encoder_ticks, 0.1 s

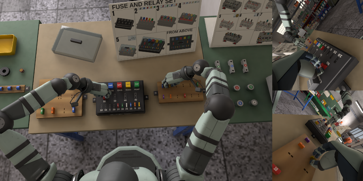R joints 127 23 -10 81 -53 -50 -74, 502 -244 896, -1 7 -100, -1 100 7, 14, tips 13 26 105, 20 53 105, 5 52 105, -8 34 55. L joints 125 37 49 106 21 -34 -98, 454 78 923, 1 -6 -100, 5 100 -6, 3, tips 12 -31 104, 19 -47 104, 6 -47 105, -8 -37 47. Torso joints 660. Base. Camera 159 -68 1897, 31 -1 -95, -4 -100 -1
3496,2314,1930,2966,1440,1484,1200,14,13,26,105,20,53,105,5,52,105,-8,34,55,3474,2469,2601,3256,2290,1661,933,3,12,-31,104,19,-47,104,6,-47,105,-8,-37,47,660,0,0,2048

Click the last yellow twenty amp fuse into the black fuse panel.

3499,2315,1930,2965,1440,1480,1203,12,13,28,105,20,51,105,5,50,105,-8,34,55,3479,2465,2602,3255,2295,1655,941,0,13,-37,102,19,-44,103,6,-44,104,-8,-37,47,659,0,0,2048
